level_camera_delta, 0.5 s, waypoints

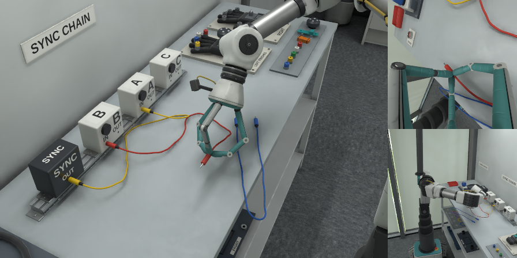R 32 663 673, -29 79 -55, 44 61 66, 2, tips 0 -5 165, 8 3 167, -8 2 168. Base. Camera 714, 0 64 77, 100 0 0

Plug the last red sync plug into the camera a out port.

R474498568491547499498t500502499i493498497m507498496 B500500500
